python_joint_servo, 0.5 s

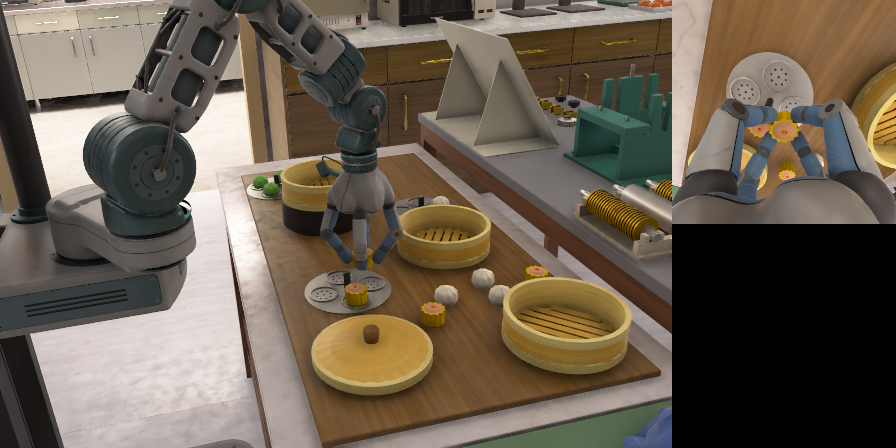R joints 59 -82 29 115 0 36 42, 473 -3 791, -1 0 -100, 95 -32 0, 31, tips 0 -25 156, 26 0 157, 0 25 157, -25 0 157. Torso joints 539. Base. Camera 215 -960 1306, 20 89 -42, 97 -24 -5
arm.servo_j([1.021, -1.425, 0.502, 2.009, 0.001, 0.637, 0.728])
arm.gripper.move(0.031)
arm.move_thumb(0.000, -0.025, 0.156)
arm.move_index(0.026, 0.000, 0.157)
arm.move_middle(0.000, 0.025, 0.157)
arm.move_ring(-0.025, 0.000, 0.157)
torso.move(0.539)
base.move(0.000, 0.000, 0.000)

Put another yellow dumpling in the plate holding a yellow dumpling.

arm.servo_j([0.981, -1.382, 0.637, 1.963, 0.001, 0.542, 0.733])
arm.gripper.move(0.016)
arm.move_thumb(0.000, -0.022, 0.155)
arm.move_index(0.020, 0.000, 0.154)
arm.move_middle(0.000, 0.018, 0.154)
arm.move_ring(-0.018, 0.000, 0.154)
